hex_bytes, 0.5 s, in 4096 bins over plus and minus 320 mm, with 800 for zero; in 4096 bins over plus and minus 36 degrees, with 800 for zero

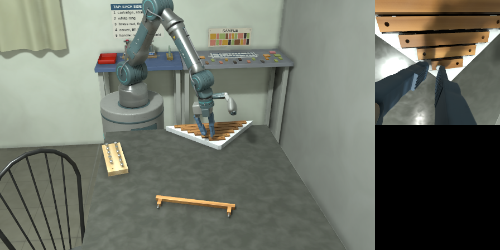R 105 773 1401, 17 99 -3, 97 -17 -19, 19. Base. Camera 1584, 0 46 89, 100 0 0

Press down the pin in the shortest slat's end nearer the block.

8067ED860800800800CA7800800800
